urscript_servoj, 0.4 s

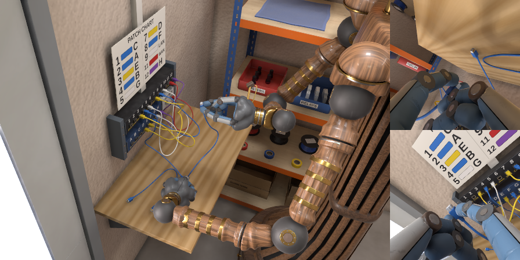R joints -8 31 -75 121 -57 -98 -123, 537 219 449, 100 8 -3, -3 0 -100, 0, tips 0 21 147, 14 1 181, 0 -24 104, -14 1 181. L joints 85 44 -94 84 -72 81 72, 573 302 105, 5 -89 -45, 23 45 -86, 0, tips 0 -21 148, 11 6 177, 0 24 104, -14 6 181. Torso joints 483. Base. Camera 266 1226 1254, 22 -72 -66, -94 -34 5
servoj([-0.1415, 0.5371, -1.3127, 2.1037, -0.9896, -1.7060, -2.1528]) # right
rq_move(255) # right
set_thumb([0.000, 0.021, 0.147]) # right
set_index([0.014, 0.001, 0.181]) # right
set_middle([0.000, -0.024, 0.104]) # right
set_ring([-0.014, 0.001, 0.181]) # right
servoj([1.4823, 0.7704, -1.6382, 1.4597, -1.2542, 1.4081, 1.2527]) # left
rq_move(255) # left
set_thumb([0.000, -0.021, 0.148]) # left
set_index([0.011, 0.006, 0.177]) # left
set_middle([0.000, 0.024, 0.104]) # left
set_ring([-0.014, 0.006, 0.181]) # left
set_torso([0.483])
set_base([0.000, 0.000, 0.0000])

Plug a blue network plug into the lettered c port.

servoj([-0.1415, 0.5370, -1.3132, 2.1037, -0.9906, -1.7060, -2.1526]) # right
set_thumb([0.000, 0.026, 0.141]) # right
set_index([0.003, 0.000, 0.175]) # right
set_middle([0.000, -0.026, 0.111]) # right
set_ring([0.000, 0.001, 0.174]) # right
servoj([1.4446, 0.7667, -1.6615, 1.3853, -1.2528, 1.4146, 1.2680]) # left
set_thumb([0.000, -0.026, 0.141]) # left
set_index([0.005, 0.006, 0.174]) # left
set_middle([0.000, 0.025, 0.111]) # left
set_ring([-0.008, 0.006, 0.178]) # left
set_base([0.000, 0.000, -0.0002])
